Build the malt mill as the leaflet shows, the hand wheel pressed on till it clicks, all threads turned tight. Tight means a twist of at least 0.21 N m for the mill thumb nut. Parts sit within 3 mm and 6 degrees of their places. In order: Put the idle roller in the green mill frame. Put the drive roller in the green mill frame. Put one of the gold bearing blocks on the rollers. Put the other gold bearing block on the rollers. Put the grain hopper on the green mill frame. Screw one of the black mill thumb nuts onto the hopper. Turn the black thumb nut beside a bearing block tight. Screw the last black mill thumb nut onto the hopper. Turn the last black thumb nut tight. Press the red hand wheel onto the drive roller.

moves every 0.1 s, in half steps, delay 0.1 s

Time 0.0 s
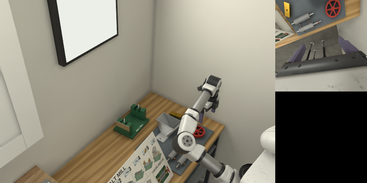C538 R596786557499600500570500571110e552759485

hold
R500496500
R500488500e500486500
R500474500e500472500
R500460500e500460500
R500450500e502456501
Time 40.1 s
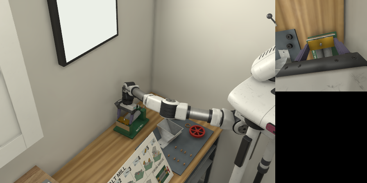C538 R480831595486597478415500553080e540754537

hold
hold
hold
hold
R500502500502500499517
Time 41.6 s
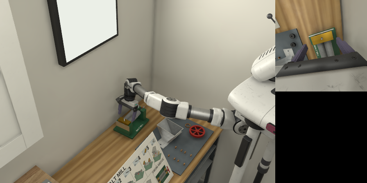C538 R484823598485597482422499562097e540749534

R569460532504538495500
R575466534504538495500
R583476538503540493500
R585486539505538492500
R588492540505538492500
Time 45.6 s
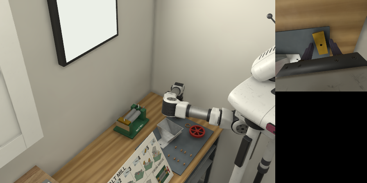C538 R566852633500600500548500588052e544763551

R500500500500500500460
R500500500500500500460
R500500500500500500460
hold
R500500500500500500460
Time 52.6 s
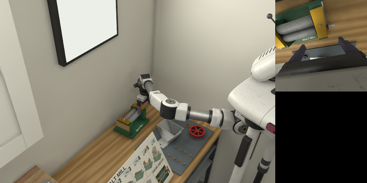C538 R514826618500600500557500582110e540754536

R581488422501508497500
R581490422501510497500
R581492422499510498500
R583494421499510498500
R583496421499508498500
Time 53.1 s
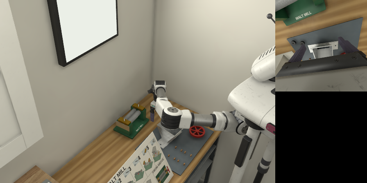C538 R534824598499600500563500578110e540747513

R580496424499506498500
R571496432499506498500
R564498439502506499500
R549500451
R538502462499502498500
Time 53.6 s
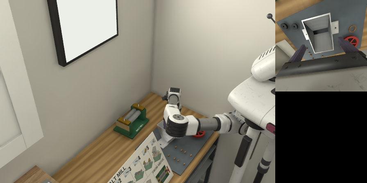C538 R553823581499600501567500574110e544742495

R522508479
R511510491
R503508498
hold
hold
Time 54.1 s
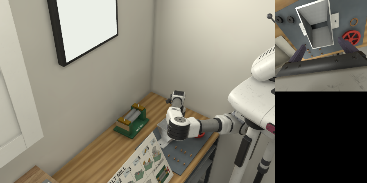C538 R557825577500600500568500574110e546742491

hold
hold
R500512500
R500526500
R500540500
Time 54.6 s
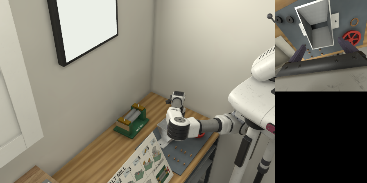C538 R557827577500600500568500574110e545742491

R498544501
R500542500
R500534500
R500522500
R500514500
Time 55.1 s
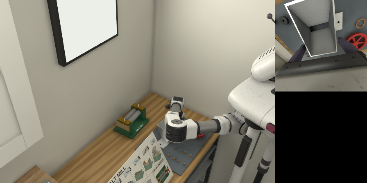C538 R557836577500600500567500574110e544748493

hold
hold
hold
R500500500500500500460
R500500500500500500460
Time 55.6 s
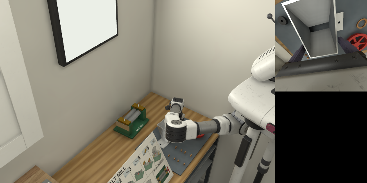C538 R557838577500600500568500574110e544749493

R500500500500500500460
R500500500500500500460
R500500500500500500460
R500500500500500500490
R500492500500500500490
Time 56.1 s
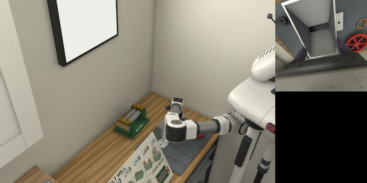C538 R557838577500600500568500574090e544749493

R498478501500500500490
R490458506
R477444512501498502500
R457434522501494502500e504476502
R437434534501494502500
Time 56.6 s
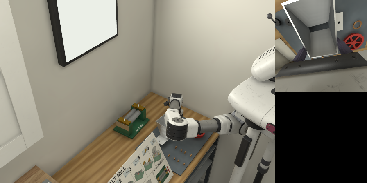C538 R554829578500600499567500574090e544745493

R425434542501494502500
R422434541501494502500
R423430538501492502500
R425426535501492502500
R423428536501492502500
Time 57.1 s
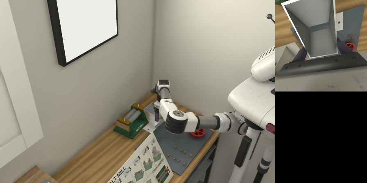C538 R535812588501600500562500578090e544740499

R421438540501492502500
R415454545501492502500
R408472550499494503500
R413490549499494503500
R422502546501494502500
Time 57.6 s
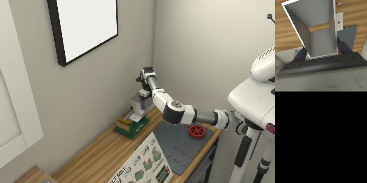C538 R513799599501600499557500582090e542737512

R434510538
R448512530502496503500
R467514518
R484514508
R494510501
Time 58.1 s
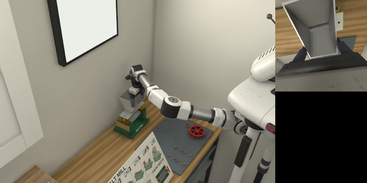C538 R500802607500600500554500584090e541742526

hold
hold
hold
hold
hold
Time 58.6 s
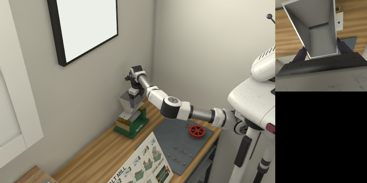C538 R499803607500600500554500584090e540743527

R498506501
R498514501
R498520501
R500520500
R500520500
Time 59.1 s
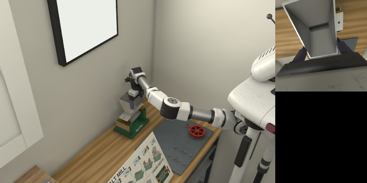C538 R499807607500600500554500584090e540744527

R500520500
R500516500
R500510500
hold
hold
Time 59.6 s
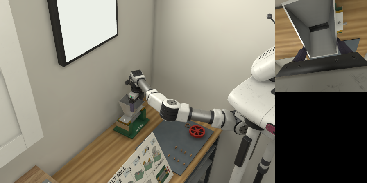C538 R499811607500600500554499584090e540747527

hold
R500502500498500501520
hold
hold
hold
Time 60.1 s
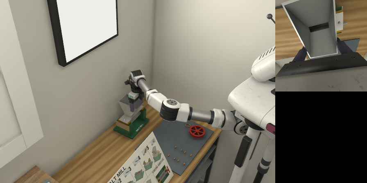C538 R499811607500600500554500584090e540747527

hold
hold
hold
hold
R500490500
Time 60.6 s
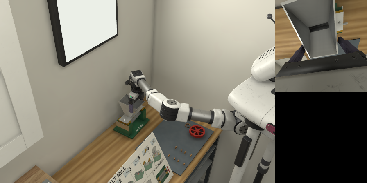C538 R499812607500600500554500584110e540747527

R500476500
R502460499
R506448494502498499500
R520446478500490500500
R541452456500480500500
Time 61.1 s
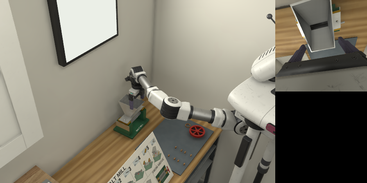C538 R500803606500600500553500585110e540743526

R556468435500472500500
R563490419499466498500
R560520414499464498500
R552548416499464498500e517494410
R538572425501464497500e515508422
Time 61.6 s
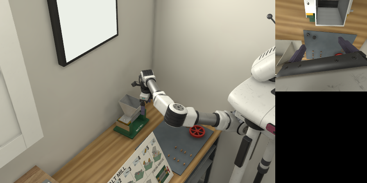C538 R514800588499600500528500596110e543736506

R524588436501464497500
R513600445499464498500
R508604455499464498500
R505602466500466500500
R503594475500470500500
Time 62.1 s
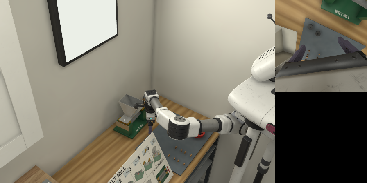C538 R519825574500600500496500600110e545742491

R501580483500476500500
R503564489500482500500
R501546494500490500500
R501530497
R500516500
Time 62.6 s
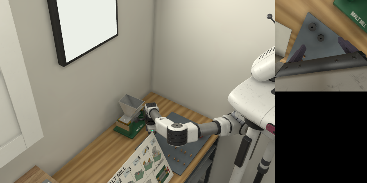C538 R519842570500600500479500598110e545751490

hold
hold
hold
hold
hold
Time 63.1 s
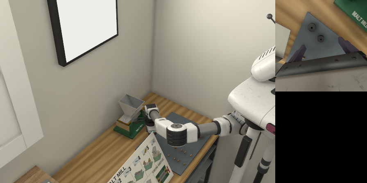C538 R519843570500600500479500598110e544752490

R499514498500498500460
R499530498500498500460
R500542500500498500460
R500540500500500500460
R500532500500500500460
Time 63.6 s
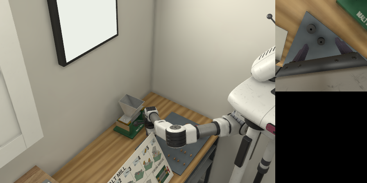C538 R519849570500600500478500598083e544755491

R500518500500500500470
R500508500
hold
hold
hold
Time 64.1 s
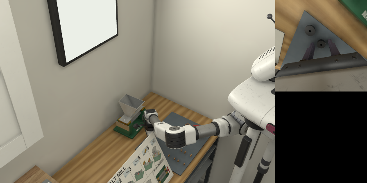C538 R519853570500600500478500598046e543758492

hold
hold
R500500500500500500460
R500500500500500500460
R500500500500500500460
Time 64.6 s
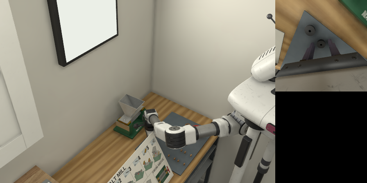C538 R519853570500600500478500598046e543758492

R500500500500500500460
hold
hold
R500492500
R501478502
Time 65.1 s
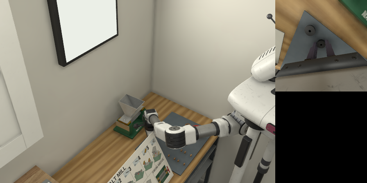C538 R519853570500600500478500598027e543758492

R503462508500494500500
R507448519500484500500
R515436535500474500500
R526428550500466500500
R532426560500464500500
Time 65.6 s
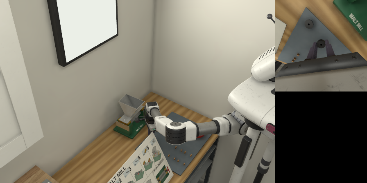C538 R521840575500600500466500594027e543752493

R535426568500462500500
R536432577500462500500
R528436584500462500500
R515444589500464500500
R500450594500464500500
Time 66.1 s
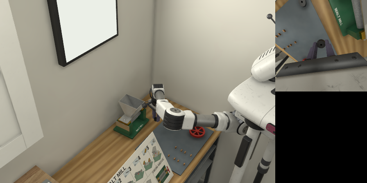C538 R529822595500600500436499577027e542742506

R482462596500462500500
R462474594498462501500
R442488588498464501500
R426498579501464502500
R420506564501466502500
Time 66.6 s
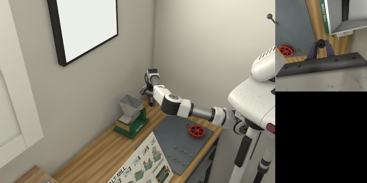C538 R520815618500600499414501552027e541741530

R425512549501468502500
R433514537499476503500
R445516525499484503500
R462516514501490502500
R480516505501496502500
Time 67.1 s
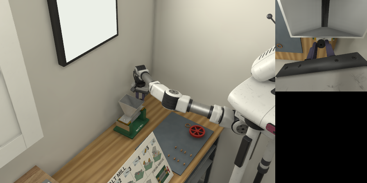C538 R504817629500600499405500531027e544748549

R491512501
hold
hold
hold
hold
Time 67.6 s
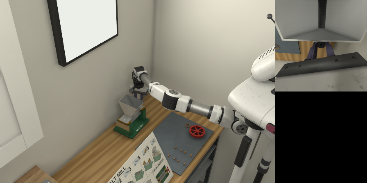C538 R502819630499600500405500530027e544750551

hold
R500508500
R499514498502500499500
R499518498
R500516500
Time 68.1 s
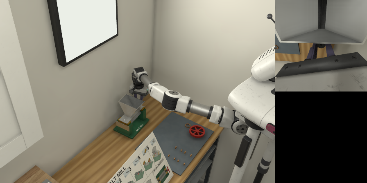C538 R502821629500600500405500530027e544751550

R500516500
R500516500
R500514500
R500510500500506500500
R500506500500540500500
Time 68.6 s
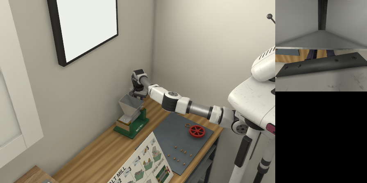C538 R502825629500600501405500531027e544753550

R500506500498580501500
R500506500498600501500
R500506500498604501500
R500506500498604501500
R500506500497606499500
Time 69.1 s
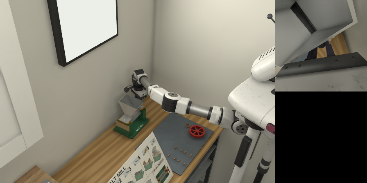C538 R502825629499600500449500586027e544754550

R501506502496606500500
R501506502496604500500
R501506502494604499500
R500506500494606499500
R500506500494606499500
